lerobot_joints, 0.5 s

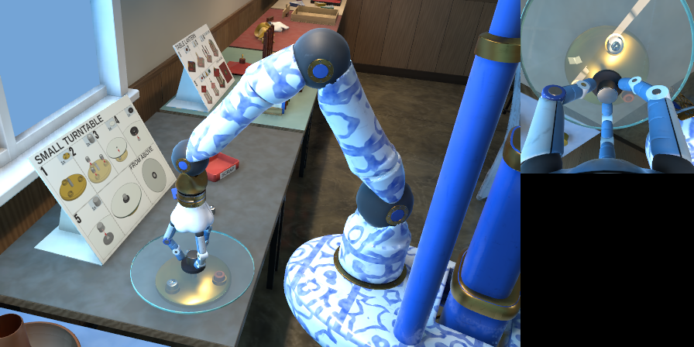R joints -44 25 -22 118 15 39 163, 416 169 77, -1 0 -100, -87 -49 1, 38, tips 0 -27 147, 24 14 147, -23 13 147. Torso joints 507. Base. Camera -69 815 770, 39 -77 -51, -87 -48 6
{"j1.pos": -43.8, "j2.pos": 25.1, "j3.pos": -21.9, "j4.pos": 118.5, "j5.pos": 14.6, "j6.pos": 39.4, "j7.pos": 163.4, "grip.pos": 27, "thumb_x.pos": 0.0, "thumb_y.pos": -27.0, "thumb_z.pos": 146.5, "index_x.pos": 23.8, "index_y.pos": 13.5, "index_z.pos": 147.0, "middle_x.pos": -23.0, "middle_y.pos": 13.3, "middle_z.pos": 146.8, "t1.pos": 507.3, "forward.pos": 0.0, "left.pos": 0.0, "turn_left.pos": 0.0}

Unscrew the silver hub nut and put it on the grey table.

{"j1.pos": -43.7, "j2.pos": 25.1, "j3.pos": -21.7, "j4.pos": 118.4, "j5.pos": 14.5, "j6.pos": 39.4, "j7.pos": 162.9, "grip.pos": 10, "thumb_x.pos": 0.0, "thumb_y.pos": -21.9, "thumb_z.pos": 146.6, "index_x.pos": 16.6, "index_y.pos": 9.2, "index_z.pos": 147.1, "middle_x.pos": -19.0, "middle_y.pos": 11.5, "middle_z.pos": 146.2, "t1.pos": 507.3, "forward.pos": 0.0, "left.pos": 0.1, "turn_left.pos": 0.0}
